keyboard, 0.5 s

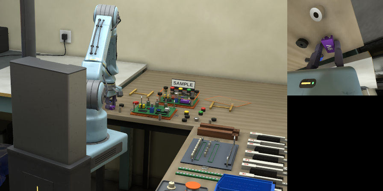R -145 756 2244, 0 100 0, -61 0 -79, 35. Base. Camera 775, 1 30 96, 100 -4 0

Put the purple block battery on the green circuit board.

> x35
